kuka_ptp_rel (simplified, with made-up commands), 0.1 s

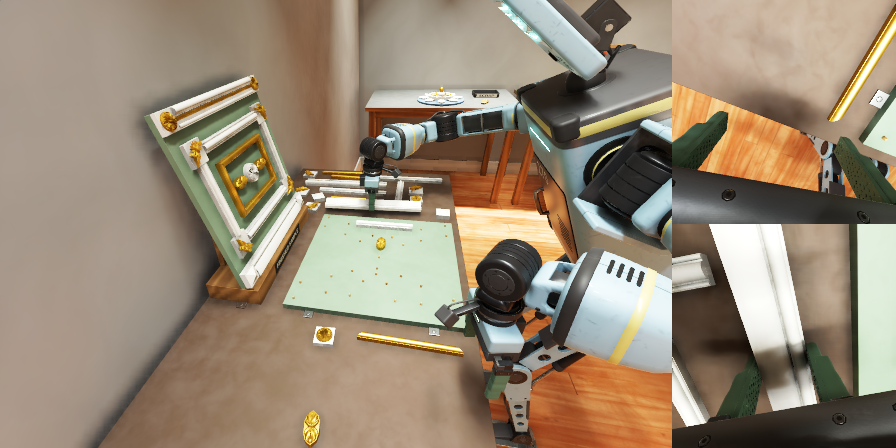R joints 96 29 -79 76 73 -88 -138, 585 -190 30, 0 0 -100, -7 100 0, 45. L joints 135 103 -117 132 -98 87 -138, 299 451 97, 0 0 -100, 19 -98 0, 110. Torso joints 421. Base. Camera 441 850 623, 22 -81 -54, -97 -24 -5

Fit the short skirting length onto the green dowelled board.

R: PTP_REL {A1 0.73, A2 0.18, A3 0.57, A4 1.44, A5 0.44, A6 -1.39, A7 2.07}
R: GRIP(34.1)
